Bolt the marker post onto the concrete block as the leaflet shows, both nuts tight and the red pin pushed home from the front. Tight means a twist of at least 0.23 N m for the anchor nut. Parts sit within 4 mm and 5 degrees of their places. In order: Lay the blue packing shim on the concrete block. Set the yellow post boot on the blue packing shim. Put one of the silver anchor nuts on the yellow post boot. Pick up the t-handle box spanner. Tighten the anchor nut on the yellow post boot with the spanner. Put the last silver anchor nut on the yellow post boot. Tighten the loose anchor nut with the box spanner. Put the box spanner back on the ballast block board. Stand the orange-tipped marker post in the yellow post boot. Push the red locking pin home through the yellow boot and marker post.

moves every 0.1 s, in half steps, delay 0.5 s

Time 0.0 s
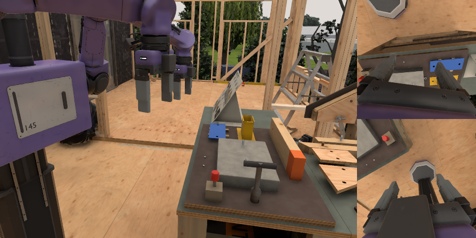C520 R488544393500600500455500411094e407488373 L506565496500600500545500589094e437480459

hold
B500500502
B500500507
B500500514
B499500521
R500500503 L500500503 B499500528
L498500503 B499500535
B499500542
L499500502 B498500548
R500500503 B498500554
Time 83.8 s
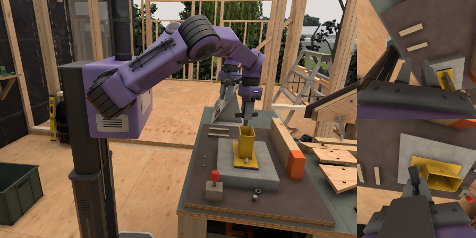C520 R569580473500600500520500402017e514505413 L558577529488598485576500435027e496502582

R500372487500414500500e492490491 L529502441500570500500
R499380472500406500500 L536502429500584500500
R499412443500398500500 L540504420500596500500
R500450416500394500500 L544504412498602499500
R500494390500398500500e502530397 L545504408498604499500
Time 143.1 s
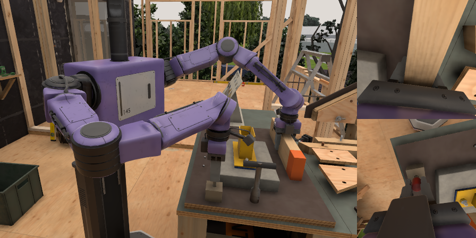C520 R530605407500600500518500598023e462556357 L615618482500600500598500483042e554518520

R515460540489500443500e481512488 L494350488453500508500
R517486556488500437500e490536497 L490354487453500508500
R516502571488500434500e499544504 L480358480453500508500
R517506579489500433500e509546515 L469364475453500508500
R514508585489498433500e517546521 L453372466451500510500
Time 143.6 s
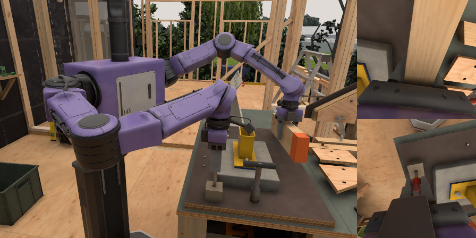C520 R531593407507600499518500598023e461550356 L615600481497598481598500482042e550512533

R513508587489498433500e525548530 L438378459451500510500
R512508588489498433500e532550538 L423386449451502510500
R510508587489500433500e539552551 L412390443453502508500
R509508589488500432500e543552559 L405396440453502508500e468536569
R509506589488500432500e544552567 L400396439453500508500e476558570
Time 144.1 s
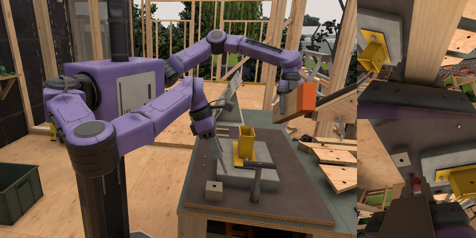C520 R535591420549586490518501598023e462558357 L612572477492586450599499483042e544511548

R506506589488500432500e547542576 L400396439450500509500e483582563
R505504588489498433500e555524582 L399396441450500509500e491586554
R503504584490498436500e559504587 L401396442450502509500e493582541
R503502574490498441500e556494587 L401398445451502507500e495570529
R504502557492498455500e543492572 L406406449453500508500
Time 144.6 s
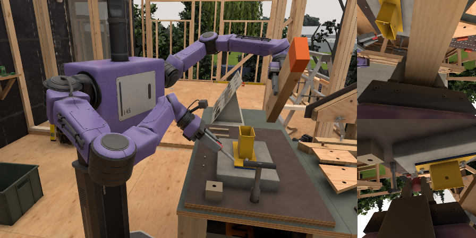C520 R538593438583553484519501598023e470568368 L596550466487564424598500483042e537516562

R506500538495498471500e530490552 L413424455453500508500
R505498519497500485500 L430464463453502508500
R502498507 L451504474457502509500
L474534487468500508500
L491542495481498505500
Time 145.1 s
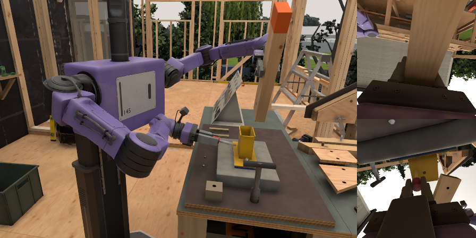C520 R539595455598510482519500598023e481571385 L576530454483533407598499482042e535532571

L496532499490498503500
hold
hold
hold
hold
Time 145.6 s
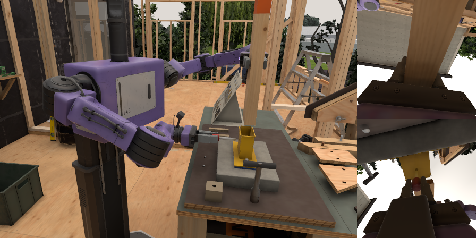C520 R540595458598500482518500598023e483570388 L564527447482502402598500482042e533541574

hold
hold
L496498499500502500500
L496502499
L496506499
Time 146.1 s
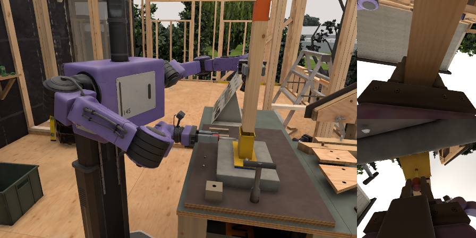C520 R540595459598500482518500598023e483570388 L564530447483499402598500483042e533542574

L498510499
L497510500
L497512500
L497512500
L498512499
L498512499
L498512499
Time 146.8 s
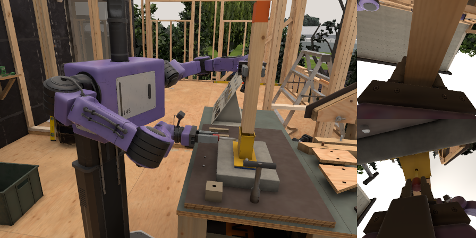C520 R540595458598500482518500598023e483570388 L564532447482499402598500482042e533542574

L497512500
L497510500
L497508500
hold
hold
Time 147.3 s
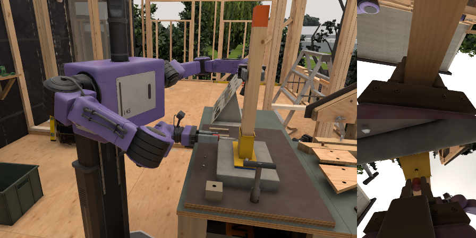C520 R540595458598500482518500598023e483570388 L564535447482499402598500482042e533542574

hold
hold
hold
hold
hold
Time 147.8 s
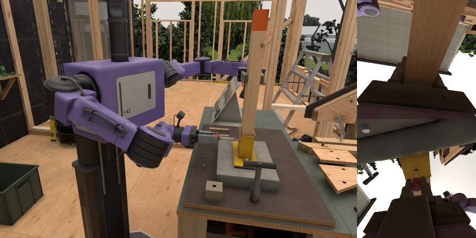C520 R540595458598500482518500598023e483570388 L564537447482499402598500482042e533543575

hold
L497512500
L497528500
L497546500
L498556499
L498562499
L498562499
L497552500
L497542500
L497530500
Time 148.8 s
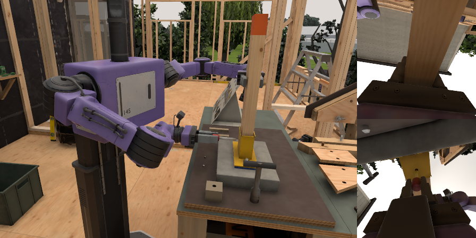C520 R540595459598500482518500598023e483570388 L564542447482499402598500482042e533544575

L498524499
hold
L498506499502500501500
hold
hold
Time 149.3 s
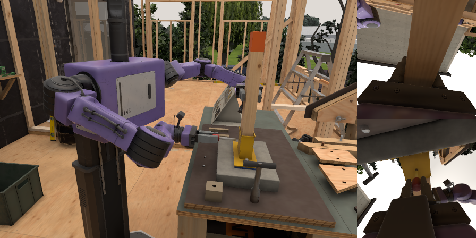C520 R540595458598500482518500598023e483570388 L564554447482499402598500482042e533545574

hold
hold
R502500501e505490504
R504500501e508484506
R510500500e511478506
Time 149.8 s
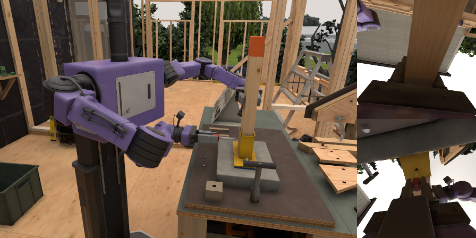C520 R540595459598500482518500598023e483570388 L564556447482499402598500482042e534544574

R512500497
R514500498
R515500497
R515500497e508480503
R515500497e509476505
R512498497e509476505
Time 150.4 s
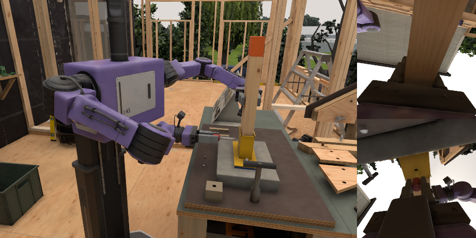C520 R541595459598500482518500598023e484567389 L564556447482499402598500482042e534544574

R515498497
R518500496
R518502496
R518502496e508476506
R518502496
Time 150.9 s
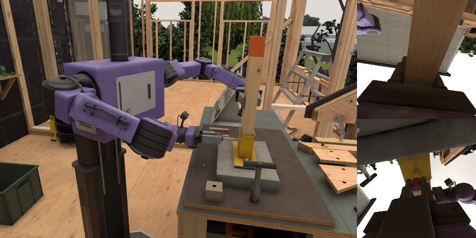C520 R544595458598500482518500598023e485564390 L563556447482499402598500482042e534544574

R518500496
R520500498
R521500496e506478505
R521502496e508474509
R518502496
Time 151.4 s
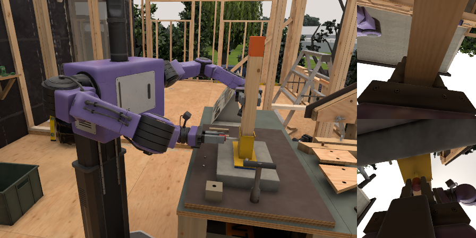C520 R546595458598499481519500598023e487561391 L563556447482499402598499482042e534544574

R518500496
R518500496
R519500495e505478507
R518502496
R518502496
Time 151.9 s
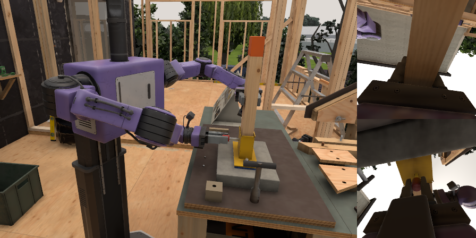C520 R550595457598499481519500598023e488557393 L564556447482499402598499482042e534544574

R520500498
R521500496
R521500496
R518500496
R518500496
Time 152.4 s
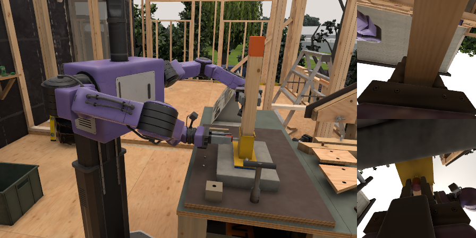C520 R553595456598499481519500598023e489554394 L564556447482499402598499482042e534544574

R518500496
R518500496
R518500496
R518500496
R518500496
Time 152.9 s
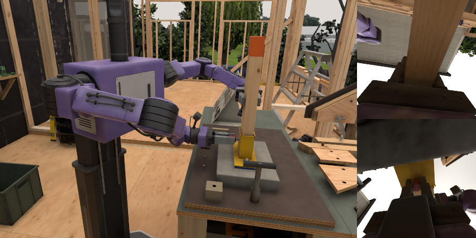C520 R556595456598500481519500598023e489552395 L564556447482499402598499482042e534544574

hold
hold
R501500498 L503498500502500501500
hold
hold
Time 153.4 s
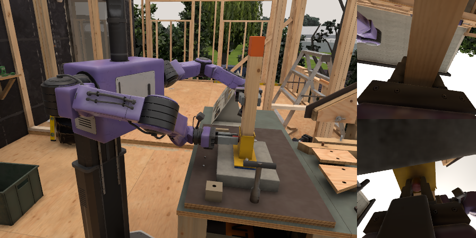C520 R558595455598500482518500598023e490551395 L564556447482499402598499482042e534544574

hold
hold
hold
R503502500500500500524 L500500500500500500524
hold
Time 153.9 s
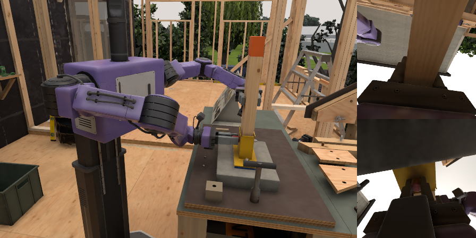C520 R558595455598500482518500598023e490551395 L564556447482499402598500482042e533544574

hold
hold
R492500501 L501502506
R479500504 L504502521
R461500507 L508500545
R441504510 L513500571
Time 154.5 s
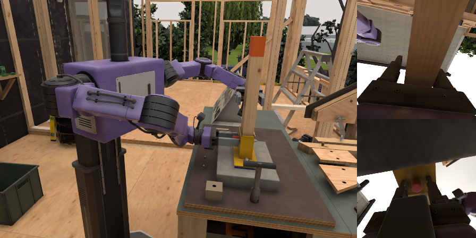C520 R559595455598500482518500598047e490551396 L564556447482499402598500482066e534544574

R426510513 L515498591
R419520515 L518498600
R425524515e487562494 L516490602
R441524510 L517474598
R459516506 L514462585
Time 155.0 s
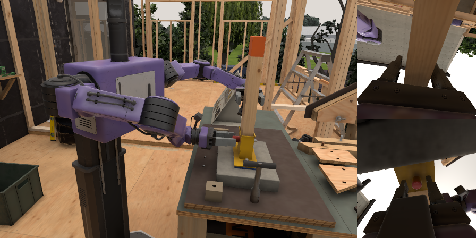C520 R554595456598500482518500598047e489553395 L565556453482499402598500482066e529549578

L511462567
L507470546
hold
hold
hold
